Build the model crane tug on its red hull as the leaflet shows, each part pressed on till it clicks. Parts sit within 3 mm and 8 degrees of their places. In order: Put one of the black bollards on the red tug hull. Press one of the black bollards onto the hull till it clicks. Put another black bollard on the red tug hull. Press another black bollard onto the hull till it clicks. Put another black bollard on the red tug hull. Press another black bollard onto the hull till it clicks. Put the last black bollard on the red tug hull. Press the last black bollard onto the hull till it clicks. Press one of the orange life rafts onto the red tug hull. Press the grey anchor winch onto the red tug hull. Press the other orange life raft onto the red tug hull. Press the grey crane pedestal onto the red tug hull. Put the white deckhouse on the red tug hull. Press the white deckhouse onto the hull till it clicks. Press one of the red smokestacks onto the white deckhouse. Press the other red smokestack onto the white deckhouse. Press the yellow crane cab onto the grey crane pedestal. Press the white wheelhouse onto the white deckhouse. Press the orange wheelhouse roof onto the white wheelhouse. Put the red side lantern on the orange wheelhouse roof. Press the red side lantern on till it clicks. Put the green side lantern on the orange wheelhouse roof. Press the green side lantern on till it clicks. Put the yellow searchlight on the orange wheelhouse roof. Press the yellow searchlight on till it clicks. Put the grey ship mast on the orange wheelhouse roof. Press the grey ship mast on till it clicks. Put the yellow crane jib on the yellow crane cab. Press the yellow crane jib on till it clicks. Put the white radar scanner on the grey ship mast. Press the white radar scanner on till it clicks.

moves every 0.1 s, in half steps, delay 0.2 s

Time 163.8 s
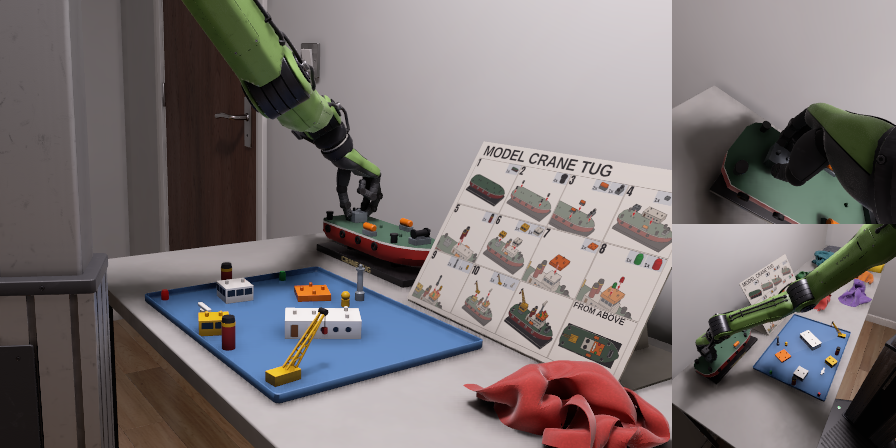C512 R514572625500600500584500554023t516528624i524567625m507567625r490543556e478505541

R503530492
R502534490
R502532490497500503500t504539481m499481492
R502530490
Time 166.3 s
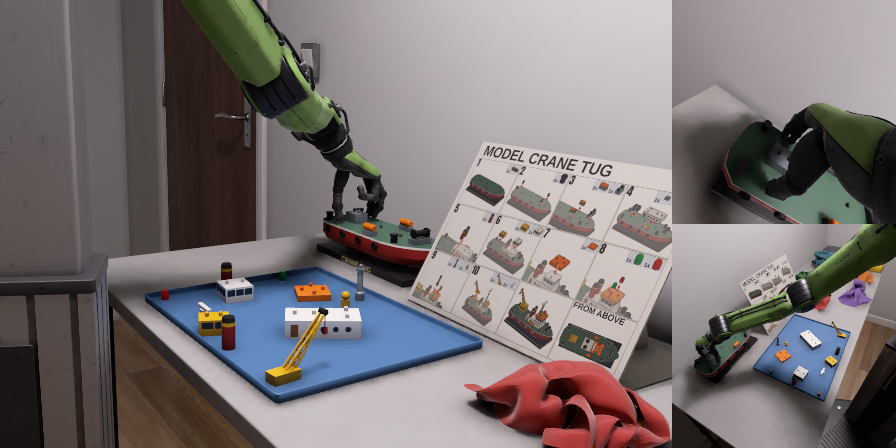C512 R514573625500600500584500554066t515506624i523587625m506587625r490540566e478505541

R499462499500504497500
R494452497499512499500
R488458493498522504500
R486470488500532508500
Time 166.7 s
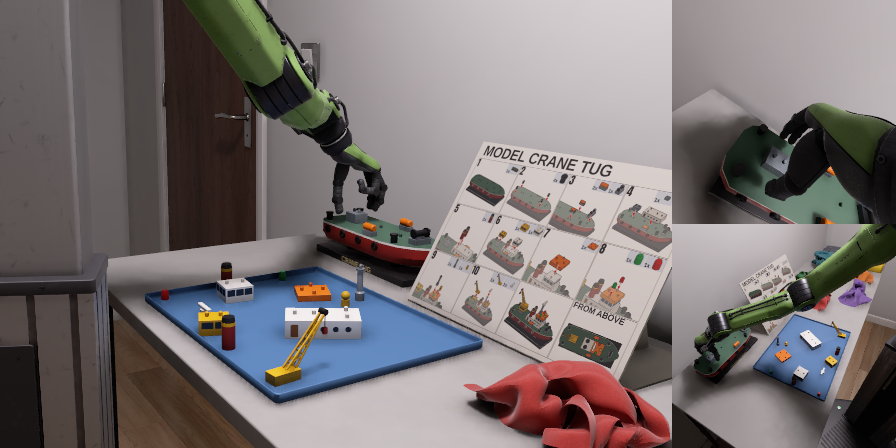C512 R514568625501600500585499552066t515506624i524587625m506587625r490540566e479505540

R491480487501536510500
R493488484501536510500
R493494484500536508500
R492496483500536508500
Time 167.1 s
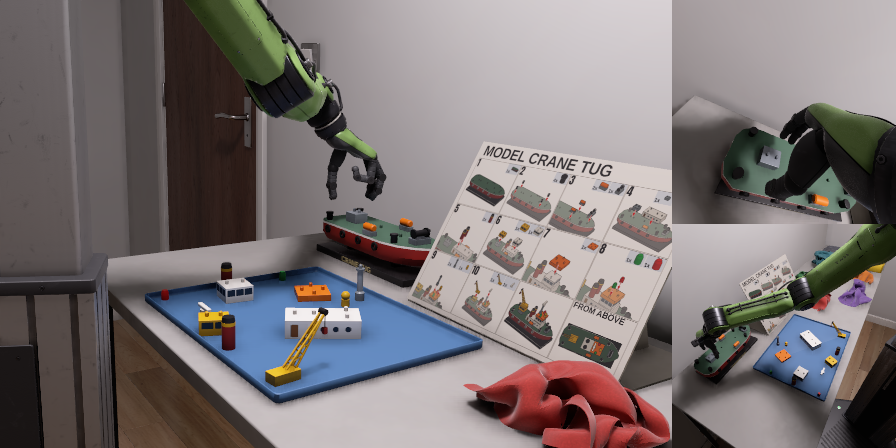C512 R512562622496600501595504531066t515506624i524587625m506587625r490540566e479505540

R489496483500536508500
R486498483498536507500
R485500481498536507500
R484502480498536504500
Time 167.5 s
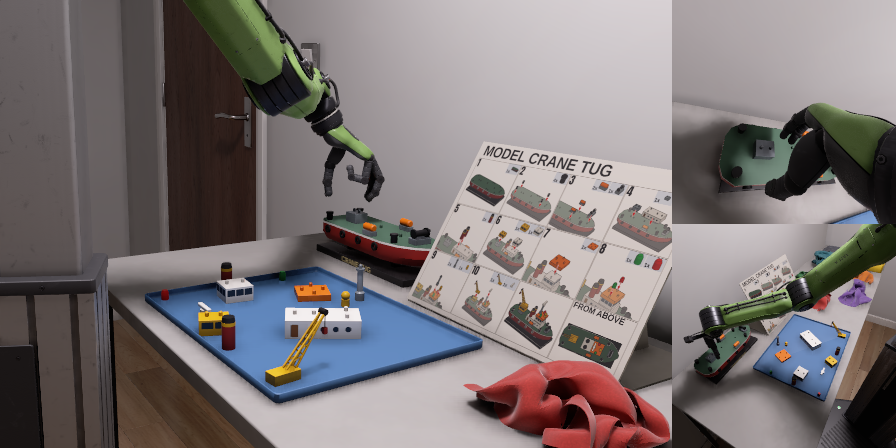C512 R510561619491600503599509506066t515506624i524587625m506587625r490540566e478504542

R482502478498538504500
R481502480497538506500
R479502481496536504500
R477504481497536503500
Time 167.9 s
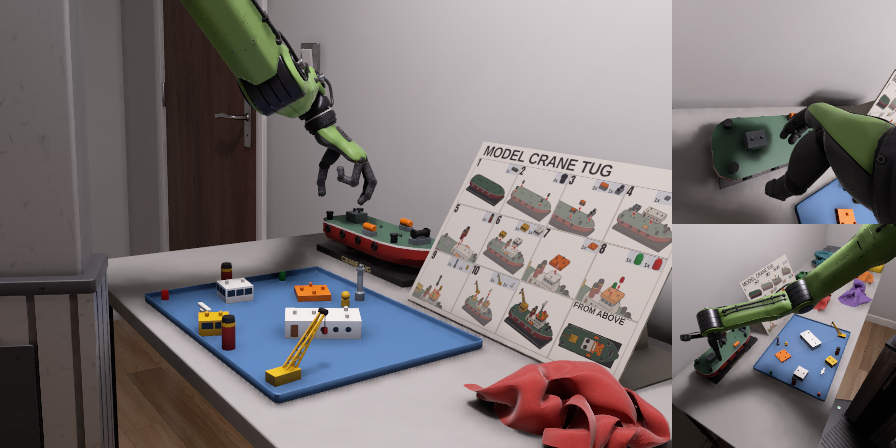C512 R506562615488599505597513478066t515506624i524587625m506587625r490540566e476504544

R472504479496536501500
R472506479496536501500
R470506479494536500500
R468508481494538500500
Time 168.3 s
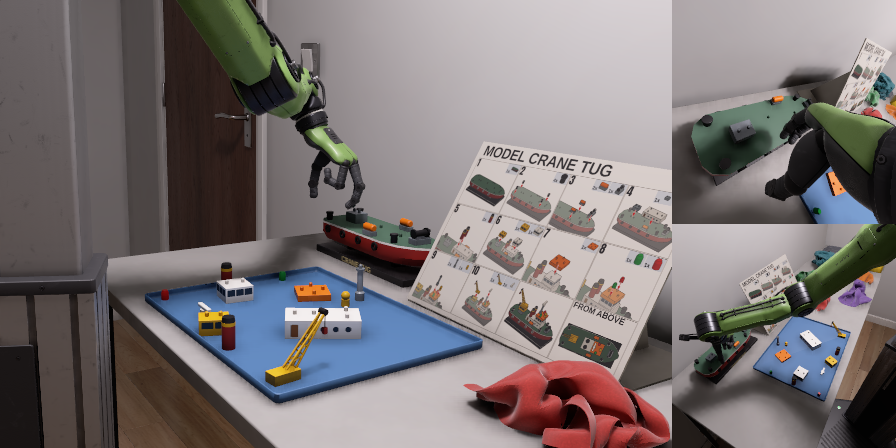C512 R501563611487599505588514454066t515506624i524587625m506587625r490540566e473505546

R467508482493538498500
R465510483493536498500
R462512486494536497500
R458516487493536496500
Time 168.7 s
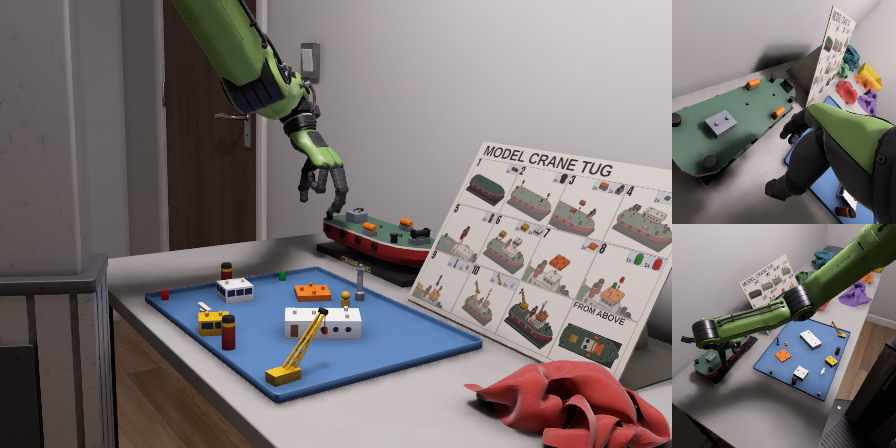C512 R494564607490599505572511431066t515506624i524587625m506587625r490540566e469505549

R454520489493536496500
R449524487492536494500
R447530478489534494500
R449534469486528494500
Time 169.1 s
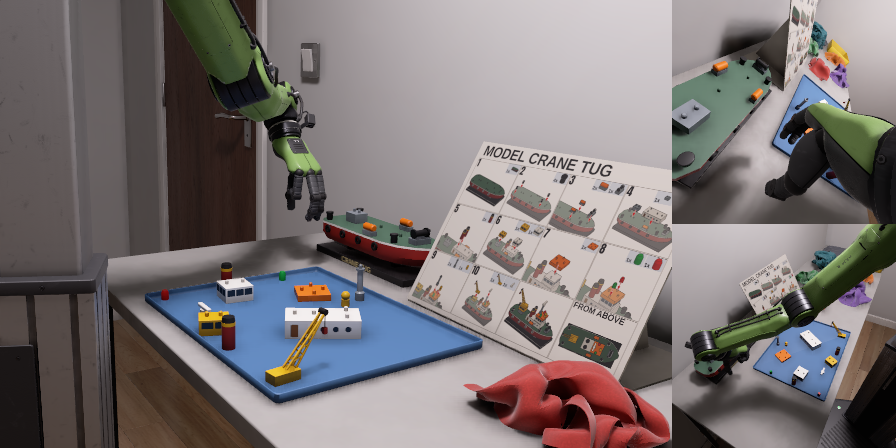C512 R486568604494600502552505414066t515506624i524587625m506587625r490540566e463504553

R457530463486522494500
R474522469489514494500
R488512484
R499504496499502499500
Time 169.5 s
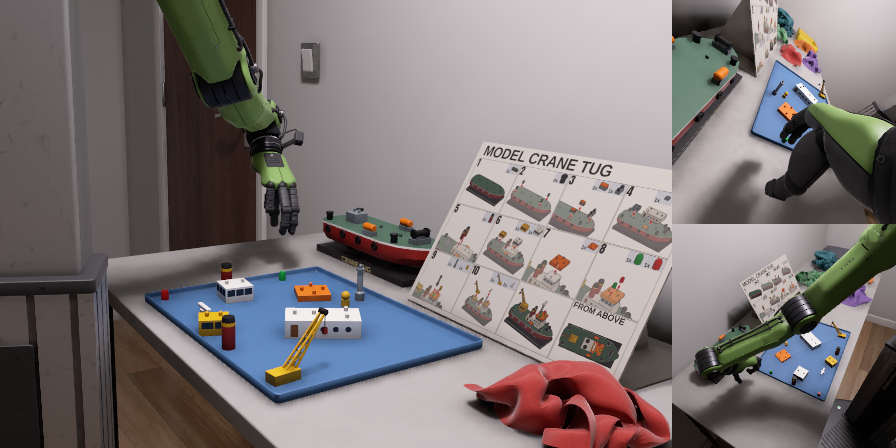C512 R476575597499600494534495406066t515506624i524587625m506587625r490540566e456504557

R500500500
hold
B497500498
B488500492
